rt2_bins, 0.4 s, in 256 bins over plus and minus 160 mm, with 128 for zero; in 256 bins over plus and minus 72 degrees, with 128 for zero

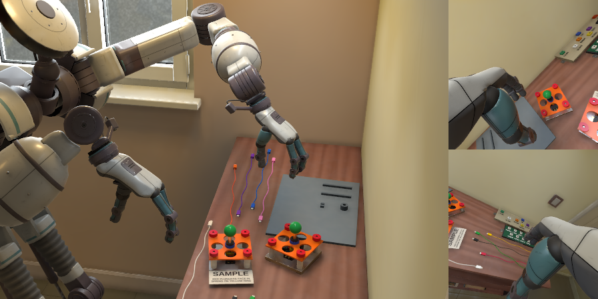R 618 -331 319, 0 0 -100, 100 0 0, 119, tips 21 -14 152, 30 130 154, 6 130 155. L 759 176 243, 1 0 -100, -100 10 0, 80, tips 22 -8 153, 34 -108 155, 9 -108 154. Base. Camera 1216 -1279 1059, -35 82 -45, 92 40 1

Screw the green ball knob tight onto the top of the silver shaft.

1 128 128 128 128 128 128 0 128 128 128 128 128 128 128 128 128 128 128 128 128 128 128 83 128 128 128 128 128 128 128 128 128 128 128 128
